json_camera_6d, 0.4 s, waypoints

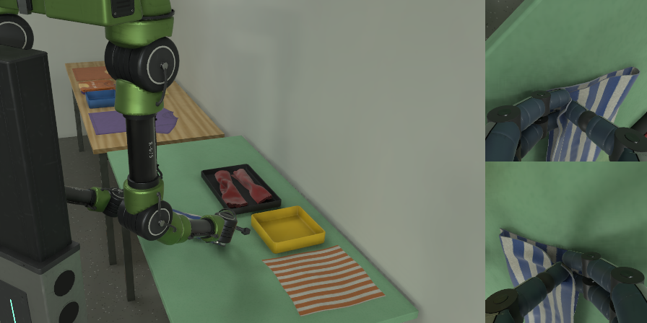R -72 261 1765, -13 54 83, -24 80 -55, 0, tips 0 -6 145, 12 5 147, -12 5 147. L -305 212 1852, 38 62 69, 33 -79 52, 0, tips 0 6 145, 12 -5 146, -12 -7 147. Base. Camera 1014, 3 -90 -43
{"right": {"position": [-0.072, 0.261, 1.765], "rotation": [0.962, 0.273, -0.023, -0.240, 0.798, -0.553], "gripper": 0.000, "thumb": [0.000, -0.006, 0.145], "index": [0.012, 0.005, 0.147], "middle": [-0.012, 0.005, 0.147]}, "left": {"position": [-0.305, 0.212, 1.852], "rotation": [-0.867, -0.029, 0.497, 0.326, -0.788, 0.523], "gripper": 0.000, "thumb": [0.000, 0.006, 0.145], "index": [0.012, -0.005, 0.146], "middle": [-0.012, -0.007, 0.147]}, "base": [0.000, 0.000, 0.000]}

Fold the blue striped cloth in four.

{"right": {"position": [-0.071, 0.261, 1.765], "rotation": [0.961, 0.276, -0.020, -0.241, 0.797, -0.554], "gripper": 0.014, "thumb": [0.000, -0.017, 0.146], "index": [0.012, 0.016, 0.147], "middle": [-0.012, 0.014, 0.147]}, "left": {"position": [-0.305, 0.212, 1.852], "rotation": [-0.871, -0.029, 0.490, 0.325, -0.782, 0.531], "gripper": 0.014, "thumb": [0.000, 0.016, 0.145], "index": [0.012, -0.016, 0.147], "middle": [-0.012, -0.015, 0.147]}, "base": [0.000, 0.000, 0.000]}
